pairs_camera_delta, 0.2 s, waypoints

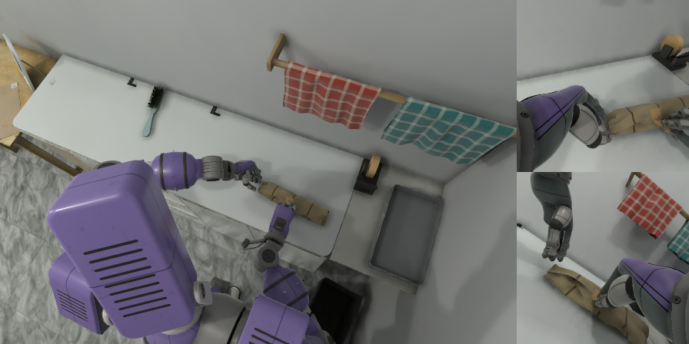R 95 123 1153, 30 -21 93, 28 -91 -30, 0, tips 14 40 126, 17 51 125, 4 46 125, -13 47 122. L -9 43 1181, 40 67 63, -41 74 -53, 20, tips 15 -29 124, 21 -64 125, 4 -64 126, -13 -65 122. Base. Camera 1965, -8 -36 -93

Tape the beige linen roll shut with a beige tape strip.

R: position x=+1 y=-1 z=+1 rotation rx=-4.3 ry=-1.5 rz=+1.0 thumb thumb_x=+3 thumb_y=+26 thumb_z=-10 index index_x=+3 index_y=-15 index_z=-6 middle middle_x=+1 middle_y=-6 middle_z=-3 | L: position x=-6 y=-5 z=-3 rotation rx=+0.3 ry=+0.8 rz=-0.9 grip=+1 thumb thumb_x=+0 thumb_y=+1 thumb_z=+1 index index_x=+0 index_y=-1 index_z=+1 middle middle_x=+0 middle_y=-1 middle_z=-1 ring ring_x=+0 ring_y=+0 ring_z=+0 | base forward=+0 left=+0 turn_left=+0.0
